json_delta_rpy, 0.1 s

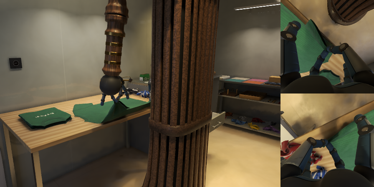R 492 -490 889, 0 -1 -100, 93 36 0, 0, tips 0 -10 177, 115 0 177, 2 4 173, -115 0 177. L 426 14 959, 0 -1 -100, -100 -1 0, 0, tips 0 11 175, 115 0 177, 0 -8 173, -115 0 177. Base. Camera -663 853 1319, 69 -69 -22, -71 -71 0

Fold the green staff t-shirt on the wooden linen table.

{"right": {"position": {"x": 5.2, "y": 0.3, "z": 0.3}, "rotation": {"roll": 0.0, "pitch": 0.0, "yaw": -0.6}}, "left": {"position": {"x": 13.5, "y": -0.2, "z": 2.2}}}
